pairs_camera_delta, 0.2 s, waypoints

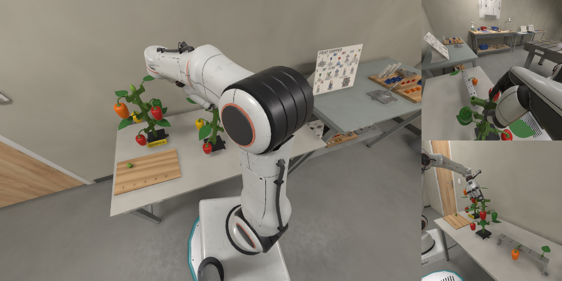R 24 -188 670, 25 15 96, 89 36 -29, 21, tips 21 36 177, 22 94 179, 10 62 93, -14 58 83, -31 57 75. Base. Camera 801, 0 -60 -80

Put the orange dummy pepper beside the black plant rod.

position x=-5 y=+0 z=-17 grip=+9 thumb thumb_x=+0 thumb_y=-7 thumb_z=+0 index index_x=-1 index_y=+9 index_z=+0 middle middle_x=-1 middle_y=+0 middle_z=+8 ring ring_x=+0 ring_y=-1 ring_z=+6 little little_x=+0 little_y=-1 little_z=+5 | base forward=+0 left=+1 turn_left=+0.0
